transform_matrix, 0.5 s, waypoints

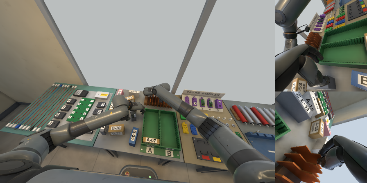R 694 -39 109, 50 -3 -86, 6 100 0, 0, tips 16 41 123, 24 54 124, 6 54 124, -14 42 56. L 467 36 142, 0 0 -100, -57 82 0, 56, tips 17 -10 124, 27 -82 124, 6 -83 124, -13 -40 67. Base. Camera 130 7 743, 68 6 -73, 9 -100 0
right matrix: -0.863 0.057 0.502 0.694 0.047 0.998 -0.032 -0.039 -0.503 -0.004 -0.864 0.109; gripper: 0.000; thumb: 0.016 0.041 0.123; index: 0.024 0.054 0.124; middle: 0.006 0.054 0.124; ring: -0.014 0.042 0.056
left matrix: -0.824 -0.567 0.003 0.467 -0.567 0.824 -0.001 0.036 -0.002 -0.003 -1.000 0.142; gripper: 0.056; thumb: 0.017 -0.010 0.124; index: 0.027 -0.082 0.124; middle: 0.006 -0.083 0.124; ring: -0.013 -0.040 0.067
base: 0.000 0.000 0.000

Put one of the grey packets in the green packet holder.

right matrix: -0.863 0.057 0.502 0.694 0.047 0.998 -0.033 -0.039 -0.503 -0.005 -0.864 0.109; thumb: 0.022 0.075 0.104; index: 0.022 0.035 0.115; middle: 0.006 0.037 0.114; ring: -0.013 0.041 0.057
left matrix: -0.968 -0.249 0.005 0.530 -0.249 0.968 -0.012 0.080 -0.002 -0.013 -1.000 0.109; gripper: 0.055; ring: -0.013 -0.040 0.066
base: 0.000 0.000 -0.001
